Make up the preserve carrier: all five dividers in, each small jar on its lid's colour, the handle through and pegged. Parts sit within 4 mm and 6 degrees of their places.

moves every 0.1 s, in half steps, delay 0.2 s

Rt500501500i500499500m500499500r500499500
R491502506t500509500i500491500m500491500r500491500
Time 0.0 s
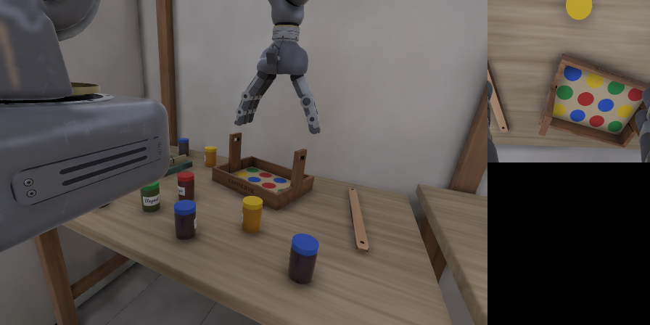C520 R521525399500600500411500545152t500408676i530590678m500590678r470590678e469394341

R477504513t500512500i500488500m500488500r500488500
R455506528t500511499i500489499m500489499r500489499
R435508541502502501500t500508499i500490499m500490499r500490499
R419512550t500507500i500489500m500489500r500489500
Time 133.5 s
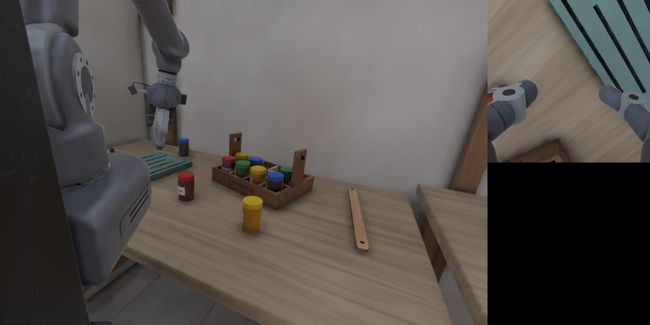C520 R430551441483599501466493594063t500455675i530625657m500542678r470620661e427421365

R397516482504490493500r500503497
R397518482504490493500r500503497
R397518482503492495500r500503497
R396518484503492495500r500503497
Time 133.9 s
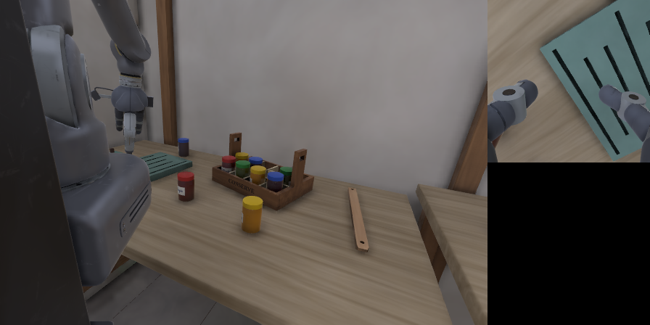C520 R407555437488599502459493591063t500455675i530625657m500542678r470618662e417421361

R397518482503490495500
R397520482503490495500r500505496e442518490
R401522483503490495500
R409524485503492495500
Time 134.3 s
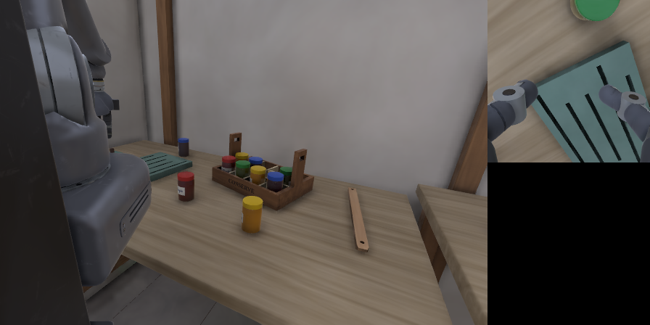C520 R384559433492600503453493588063t500455675i530625657m500542678r470616665e406424360

R434522487502494497500r500505496
R459518492503496499500r500504496
R482510498503498499500
Rr500504496
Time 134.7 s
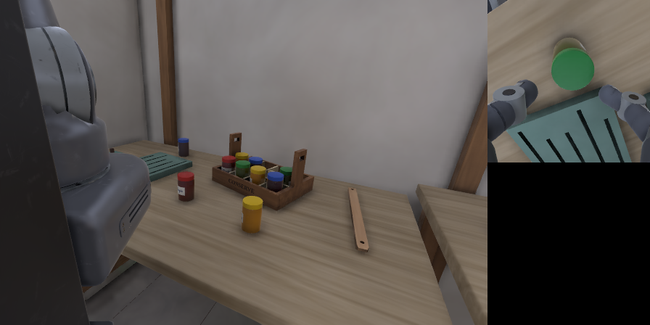C520 R366564430496600505447494585063t500455675i530625657m500542678r470621661e394429359

Rr500503497
hold
R501502498t500504500m500496500r500504496
R499516497t500505500m500495500
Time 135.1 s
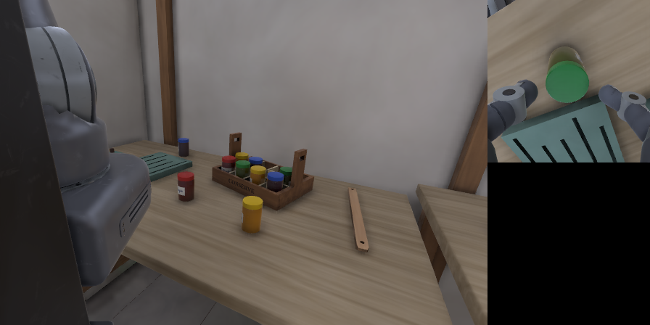C520 R362566430497600506446493584063t500455675i530625657m500542678r470621661e393430359

R498530499499498502500
R498530499t500505500m500495500
R500518500t500504500m500495500
R501508498t500504500m500495500
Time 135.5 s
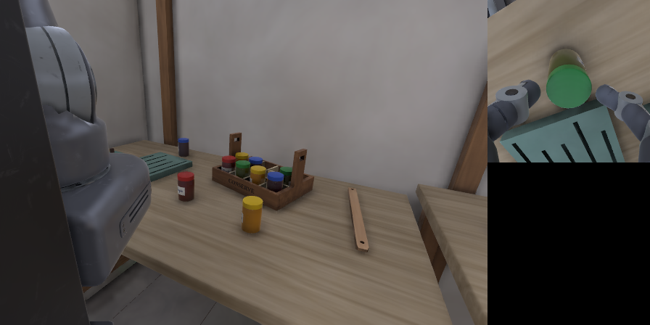C520 R362568429497600506446493584057t500458675i530625657m500539678r470620661e392431360

Rt500504500m500495500
Rt500504500m500501500
Rt500499500m500499500
Rt500508498i500497502m500486496r500503497
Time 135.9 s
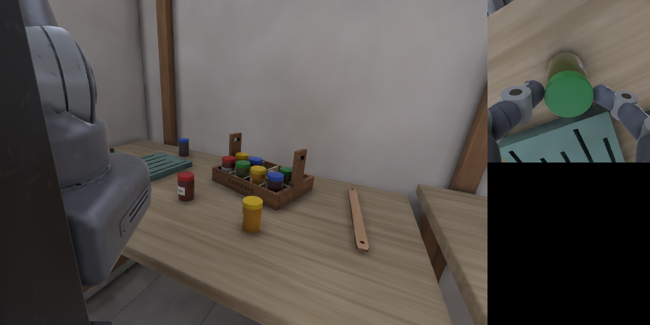C520 R362572429496600506446493584049t500462676i530625657m500535678r470620661e391432362

Rt500517495i500494505m500471490r500499500
Rt500525492i500493506m500462485r500496504
R500496500i500492506m500464486r500494505
R502482501t500525492i500492506r500495504
R506462499i500492506r500494504
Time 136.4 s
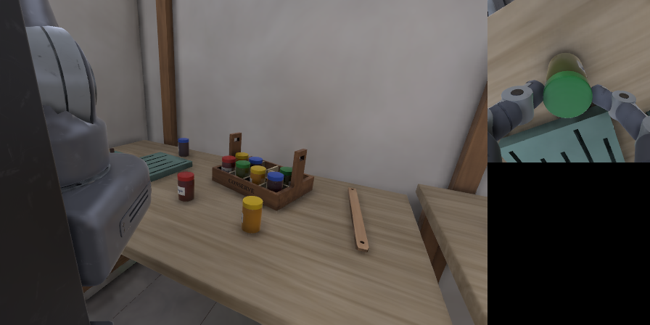C520 R362572429496600506446493584044t500464675i530620661m500531677r470616665e391432362

R522442493i500492505
R542432484t500525492i500492505r500497502
R568442473i500492505
R587460466500502500500i500492505
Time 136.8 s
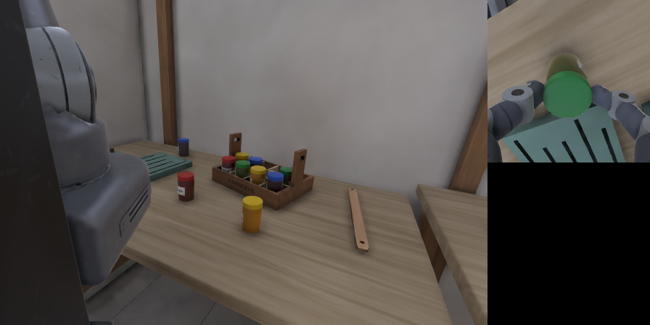C520 R364565429496600506445493584043t500464675i530610668m500531677r470607671e395428358

R598476464i500492504
R601484466
R602488469
R604488473i500496501
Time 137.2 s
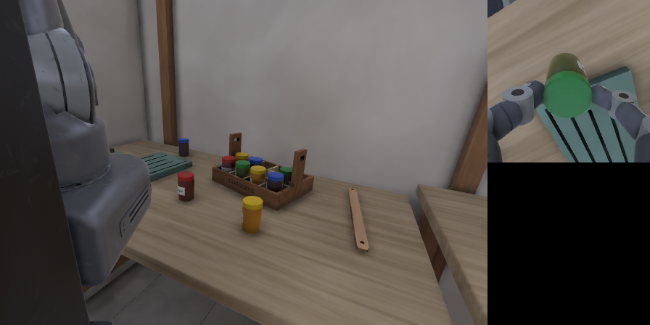C520 R382555422495600506446492584043t500465675i530601674m500531677r470605672e409419349

R604488478
R603488482
R606486489
R607486494
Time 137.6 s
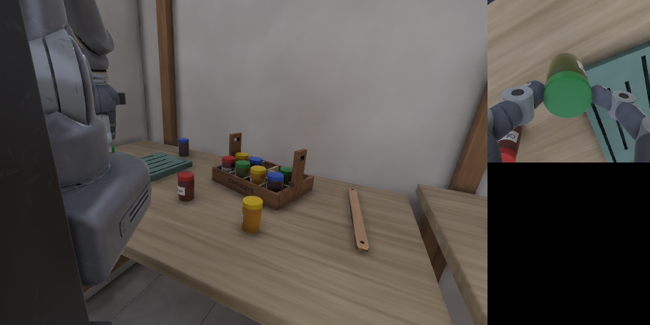C520 R402553416495600506446492584043t500465675i530596676m500531677r470606672e422413343

R607486501
R604486506
R604486516e508502513
R603486522
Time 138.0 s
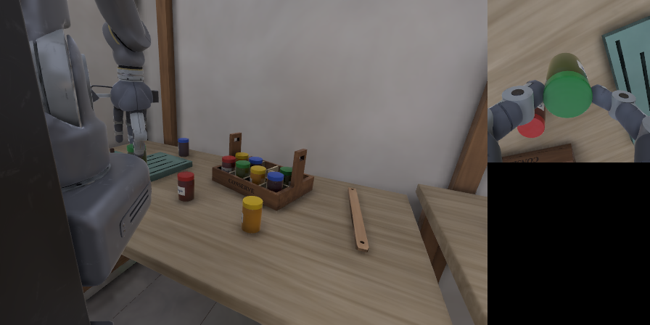C520 R428550414495600506446492584043t500465675i530594676m500531677r470606672e430411339

R600486530499502497500
R598486536
R596486544
R594486550
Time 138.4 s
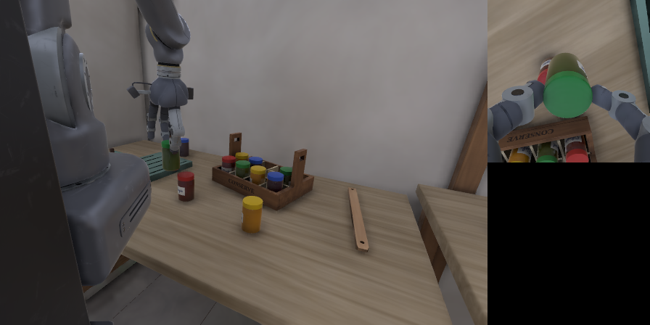C520 R451547419496600506447493584043t500465675i530594676m500531677r470606672e432412344

R589486557
R586486562
R581486566
R578486571
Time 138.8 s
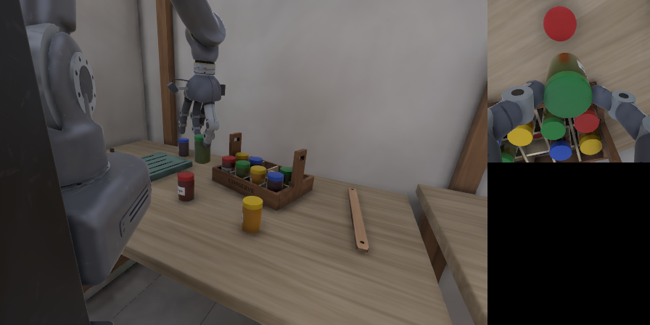C520 R472544429496600505447493584043t500465675i530594676m500531677r470606672e435417357

R575488576
R570488580e526548570
R566488582e527552568
R563488585
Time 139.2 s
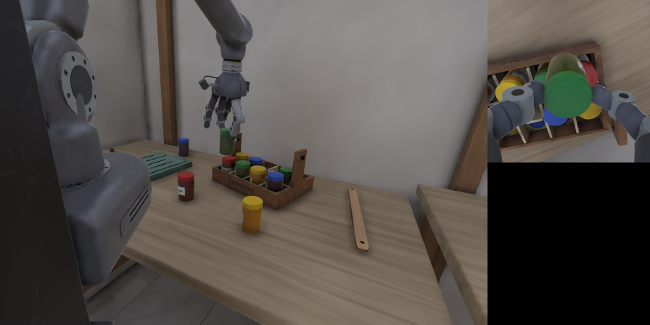C520 R488541443496600505447494584043t500465675i530594676m500531677r470606672e440425372

R561490586503502499500
R558496586
R551512579
R542528566
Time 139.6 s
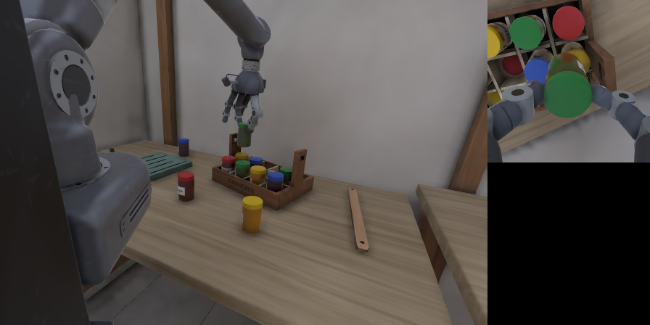C520 R504539464496600505447494585043t500465675i530594676m500531677r470606672e448438387

R526534541
R509532518
R502518504
hold
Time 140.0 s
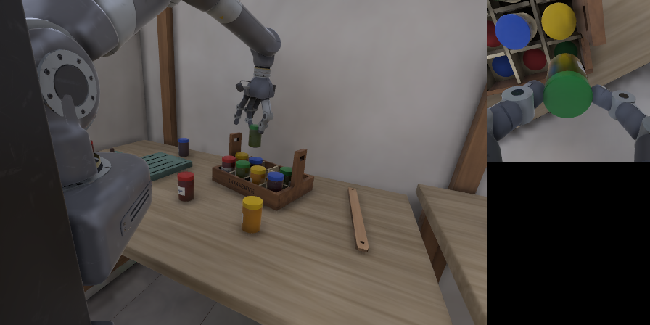C520 R513543477496600505447494585043t500465675i530594676m500531677r470606672e458453397

R500498500
hold
hold
hold
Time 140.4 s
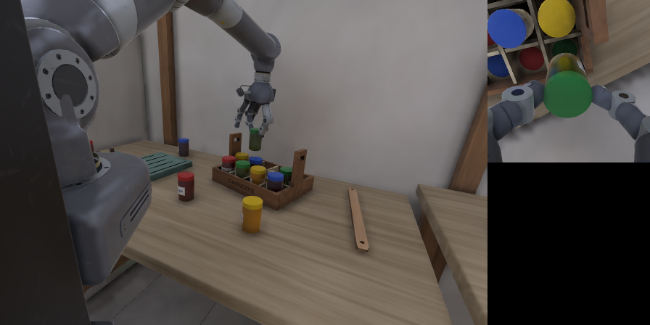C520 R514547479496600506448493585043t500465675i530594676m500531677r470606672e458454398

R497518501
R496538502498500499500
R496558502496500499500
R496568502e496534521
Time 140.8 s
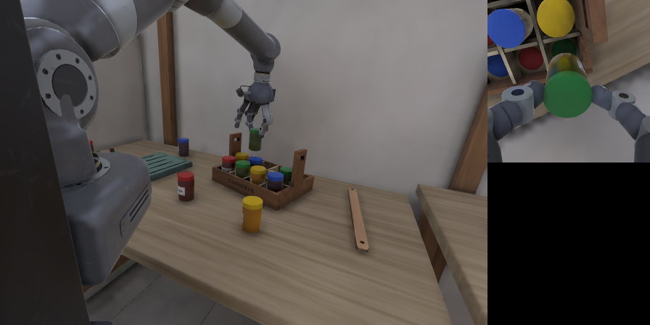C520 R513548479496600506448493585043t500465675i530594676m500531677r470606672e458454398

R497566501e495530518
R498554499e499522512
R501536498e503514507
R501522498e502508504
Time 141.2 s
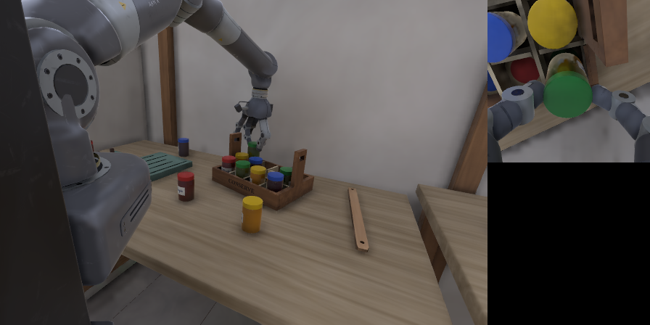C520 R512562479496600504447495585043t500465675i530594676m500531677r470606672e458461403

R500512500e501504503
R500506500e502502501
R500500500
hold
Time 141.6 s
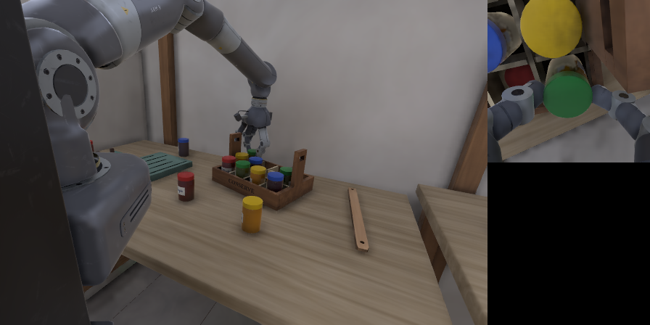C520 R513569479496600504448495585043t500465675i530594676m500531677r470606672e459464404

hold
R500500500500504500500t500519495m500473492r500502499
R500500500500508500500t500507499m500491498r500501500
Rt500499500m500501500
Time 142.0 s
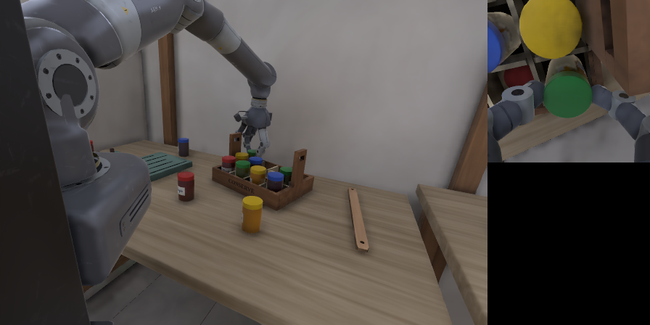C520 R513569479496600504448495585043t500465675i530594676m500531677r470606672e459464404

R500498500t500498500m500502500
R500482500t500497500m500502500
R500462500t500496500m500503500
R497432501500508500500t500492500i500513493m500508500r500509494
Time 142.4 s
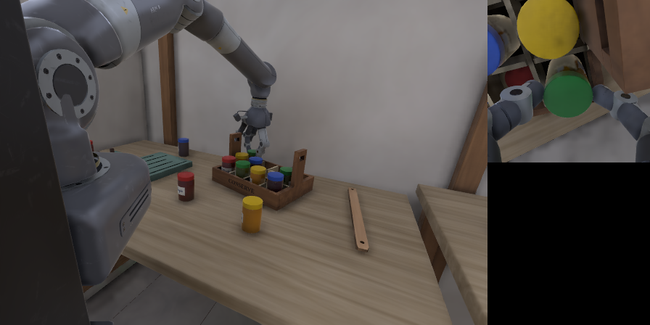C520 R513569479497600504451495587048t500462675i530594676m500534678r470606672e458464404

R490410501499516502500t500493500i500517491r500507495
R474402502498518503500t500496500i500522488r500513490
R455410503498518503500i500515491r500508493
R432436505498520503500i500512491r500508493
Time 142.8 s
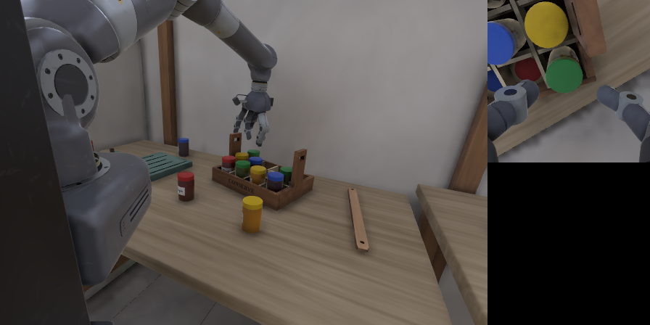C520 R512555479497600505456494590059t500457675i530604671m500540678r470610669e457458401

R411466508498520503500i500507494r500507495e443476491
R400492510498518503500i500505496e436484496
R394508511498518503500i500505496r500513489
R394516509498520503500i500504496r500510491
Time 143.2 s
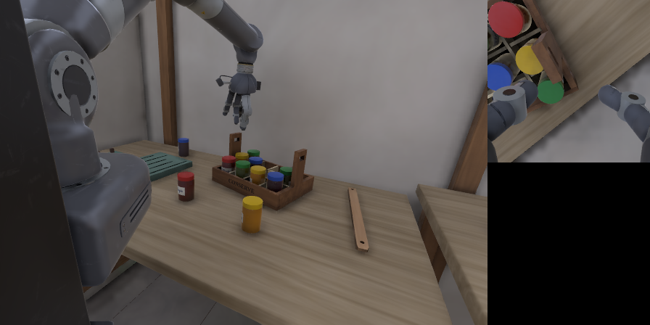C520 R495540481495600505472494596063t500456675i530620662m500542678r470614666e447450397

R392516508498520503500
R392514508501520503500i500503497
R391514509501520503500i500504496r500505496
R394514509499520504500e440502494
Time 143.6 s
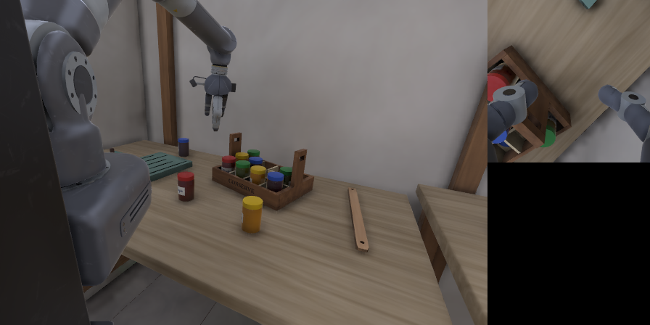C520 R471543483493600505487495599063t500456675i530621660m500542678r470621660e434447396

R395516510499520504500r500504497
R392516510501518503500r500500499
R394514509501518503500i500505496
R392514508501520503500r500499500
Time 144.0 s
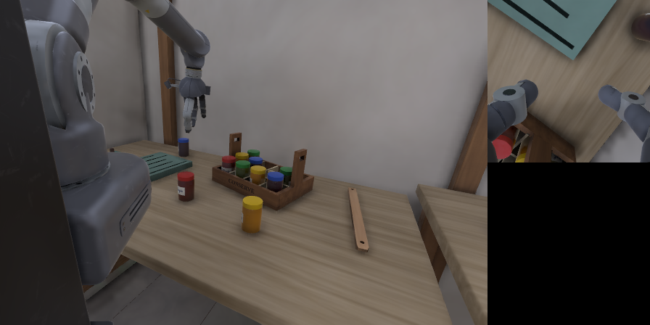C520 R447547485492599506503494600063t500456675i530621660m500542678r470626656e420447394

R394514509501520503500i500503497
R391514509502520504500r500503497e445518490
R391514509502520504500r500503497e445520490
R394514509501518503500r500503497e448522492
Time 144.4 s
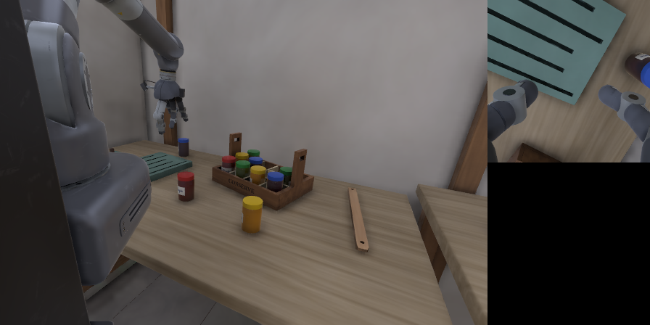C520 R423550487491599508518494598063t500456675i530625657m500542678r470620661e409449392

R394514509501518503500r500506495e451524491
R394516509502520504500e451526491
R394516509502520504500e452528490
R394514509502520504500e453532491
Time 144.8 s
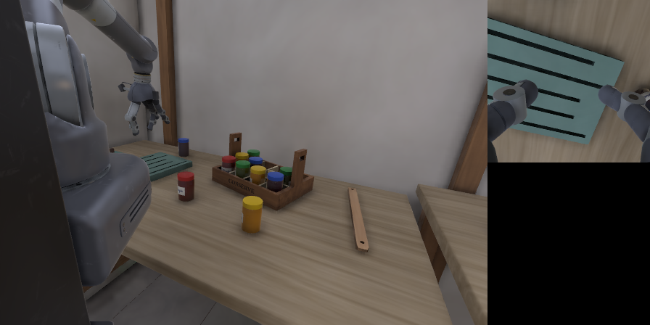C520 R399553489490599510533494594063t500456675i530625657m500542678r470620661e397454390

R392514510502520504500
R392514510503520502500
R392514508503518502500
R392516508502518504500
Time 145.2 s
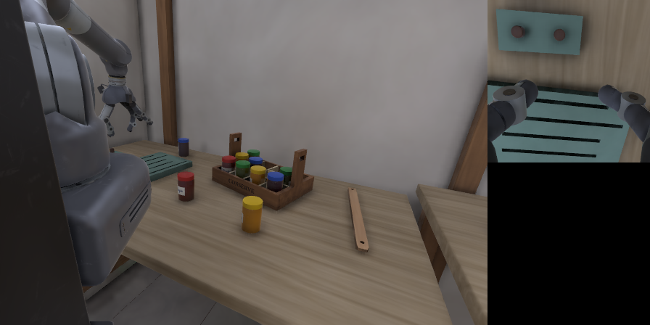C520 R378556491490599512546494589063t500456675i530625657m500542678r470624657e386462388

R394516509502520504500
R398518509502520504500
R405520509503518502500
R433524506503514502500
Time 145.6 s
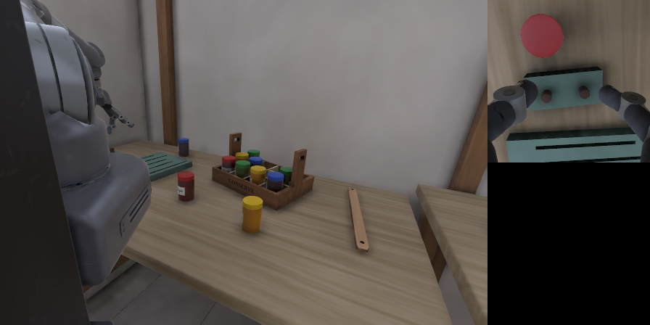C520 R351560494490598515561494579063t500456675i530625657m500542678r470625657e378472388

R462524503502508504500
R483514503
R496502502502500501500
hold
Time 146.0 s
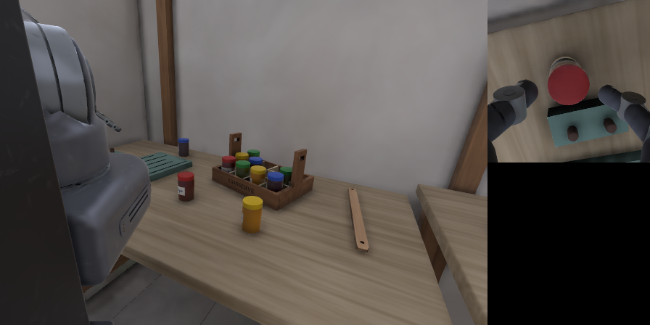C520 R337565495491598517568494573063t500456675i530625657m500542678r470625657e376484390

hold
hold
hold
R502518501t500505501m500496501
R504534501
